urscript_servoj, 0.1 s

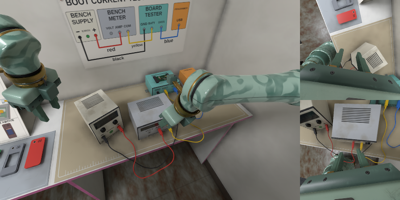R joints 89 42 -90 130 90 -89 81, 418 -91 990, 31 24 -92, 58 -81 -2, 40. L joints 129 50 -119 118 -113 103 -76, 429 267 1064, 4 17 -98, 96 -26 -1, 40. Torso joints 340. Base. Head -5 46. Camera 146 -7 1378, 69 -6 -72, -9 -100 0
servoj([1.5596, 0.7325, -1.5749, 2.2632, 1.5738, -1.5528, 1.4119]) # right
rq_move(162) # right
servoj([2.2429, 0.8715, -2.0852, 2.0508, -1.9650, 1.7903, -1.3213]) # left
rq_move(163) # left
set_torso([0.340])
set_base([0.000, 0.000, 0.0000])
set_head([-0.0887, 0.8014])

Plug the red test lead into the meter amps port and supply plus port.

halt
